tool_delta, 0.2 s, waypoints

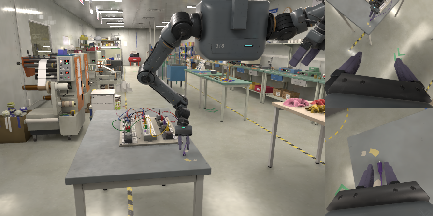R 125 546 1271, 1 78 -63, -100 1 -1, 32. L 531 55 958, -30 87 39, 79 0 61, 94. Base. Camera 1408, 0 24 97, 100 -1 0

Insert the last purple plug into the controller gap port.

R498500502497498502500 L500500500 B500500500
